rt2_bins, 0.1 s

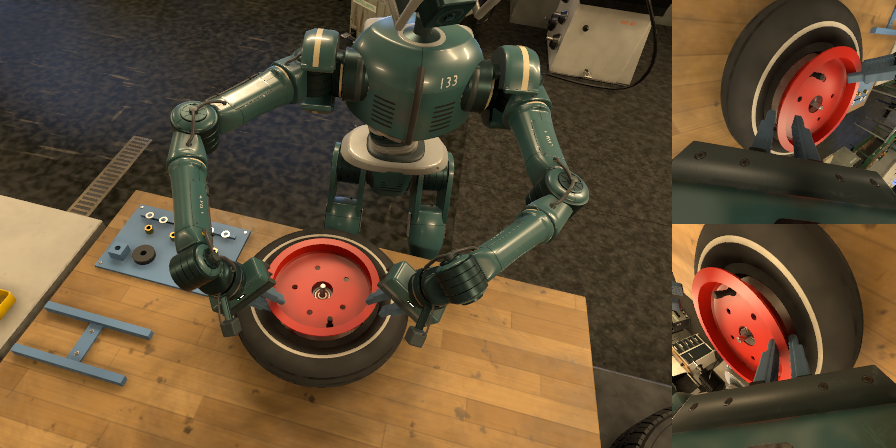R 527 -247 115, -25 51 -82, 38 -73 -57, 15. L 532 -47 150, -23 -50 -84, -34 -76 55, 24. Base. Camera 981 -126 894, -65 -2 -76, -8 100 5

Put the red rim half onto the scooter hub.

0 128 128 128 128 128 128 255 127 125 123 128 128 128 199 128 128 128
